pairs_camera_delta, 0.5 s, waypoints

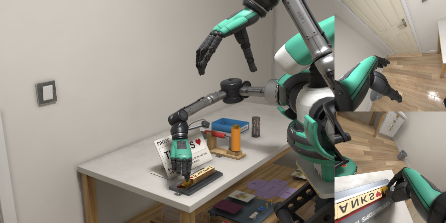R 71 238 1452, 4 97 25, 6 25 -97, 2, tips 15 34 125, 16 58 125, 6 44 74, -10 40 66, -21 39 59. L 138 -100 918, 3 97 25, 100 -2 -4, 96, tips 15 12 123, 21 -106 124, 4 -106 125, -13 -107 122, -28 -104 102. Base. Camera 652, -4 -97 -25

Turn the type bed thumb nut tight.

R: position x=+0 y=+8 z=+4 rotation rx=+2.7 ry=+44.9 rz=+11.8 grip=-1 thumb thumb_x=+0 thumb_y=+1 thumb_z=+0 index index_x=+0 index_y=+1 index_z=+0 middle middle_x=+0 middle_y=+0 middle_z=+0 ring ring_x=+0 ring_y=+0 ring_z=+0 little little_x=+0 little_y=+0 little_z=+0 | L: position x=-1 y=+0 z=+1 rotation rx=+0.0 ry=+0.0 rz=-0.1 | base forward=+0 left=+0 turn_left=+0.0
